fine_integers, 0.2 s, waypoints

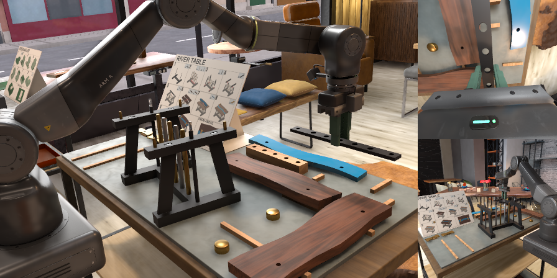R 726 -273 160, 1 0 -100, 100 0 1, 26. Base. Camera -71 -845 532, 55 76 -35, 79 -61 -8
72583,-27251,16009,22179,22187,44,2556,0,0,0

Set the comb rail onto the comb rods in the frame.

69305,-23646,18137,22199,22205,34,0,-3,24,-1
